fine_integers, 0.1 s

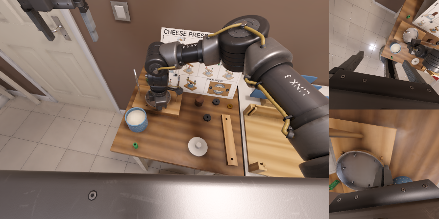R 491 34 51, 0 1 -100, -98 -19 0, 3. L 481 258 417, 0 0 -100, 0 -100 0, 110. Base. Camera 118 2 642, 52 1 -85, 2 -100 0
49148,3391,5114,-24195,19970,52,321,48126,25834,41688,31415,-2,0,11000,0,0,0

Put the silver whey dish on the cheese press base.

49175,3405,4997,-24240,20008,157,4321,47956,25548,40868,31412,-276,-3,11000,8,0,-4
